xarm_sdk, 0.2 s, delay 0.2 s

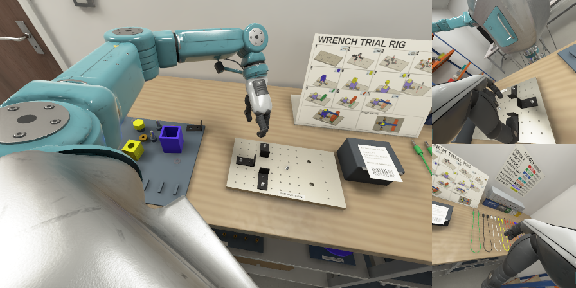R 537 -279 344, 0 1 -100, 100 0 0, 96, tips 15 -12 123, 21 106 124, 4 106 125. L 446 292 118, -2 -7 -100, 39 92 -7, 32, tips 16 -14 110, 16 -80 113, 6 -43 74. Base. Head 50 50. Camera 105 59 517, 42 49 -76, 76 -65 0
right.set_servo_cartesian([537.4, -279.3, 344.3, 179.7, -0.4, 89.9])
right.set_gripper_position(850)
right.move_thumb(15.0, -12.0, 123.1)
right.move_index(21.2, 105.6, 124.2)
right.move_middle(4.1, 106.3, 125.3)
left.set_servo_cartesian([445.9, 292.4, 118.5, -176.2, 0.6, 156.9])
left.set_gripper_position(285)
left.move_thumb(15.8, -14.4, 110.1)
left.move_index(15.6, -79.7, 112.7)
left.move_middle(6.4, -43.5, 74.4)
base.move(0.0, 0.0, 0.0)
head.move(49.7, 49.7)

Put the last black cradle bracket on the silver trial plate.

right.set_servo_cartesian([537.3, -279.2, 344.5, 179.7, -0.4, 89.8])
right.move_middle(4.0, 106.3, 125.3)
left.set_servo_cartesian([432.2, 331.1, 118.2, -177.0, 0.3, 187.5])
left.set_gripper_position(223)
left.move_thumb(16.6, -20.3, 105.9)
left.move_index(16.2, -74.3, 107.3)
left.move_middle(6.6, -43.2, 74.6)
base.move(0.0, -0.2, 0.0)
head.move(49.6, 49.6)
